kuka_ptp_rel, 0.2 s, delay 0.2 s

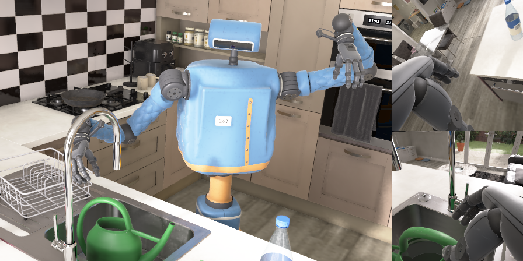R joints -26 27 65 112 73 -74 11, 281 -580 191, 41 44 -80, 80 -60 8, 46, tips 17 15 124, 26 78 125, 6 78 124, -15 78 121. L joints 130 68 -71 118 101 -108 51, 338 322 565, 0 0 -100, -100 0 0, 96, tips 17 13 122, 29 -106 123, 6 -107 125, -18 -107 121. Torso joints 528. Camera 1851 -603 935, -91 23 -34, 22 97 7

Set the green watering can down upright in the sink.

R: PTP_REL {A1 -0.52, A2 0.63, A3 1.63, A4 -1.09, A5 1.25, A6 -0.93, A7 -0.87}
R: GRIP(46.7)
